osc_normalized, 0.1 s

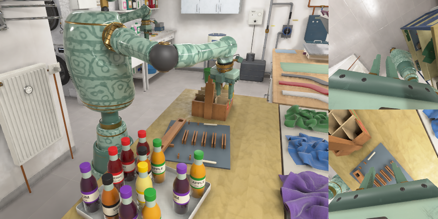R 431 -461 1066, 18 10 -98, 40 -92 -3, 47. L 414 494 1160, 0 0 -100, 3 -100 0, 16. Base. Camera -180 -1239 1440, 35 84 -42, 92 -39 -2

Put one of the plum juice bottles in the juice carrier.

[-0.109, -0.106, 0.003, 0.004, 0.016, -0.027, 0.14, 0.000, 0.000, 0.000, 0.000, 0.000, 0.000, 0.70, 0.000, 0.000, 0.000]
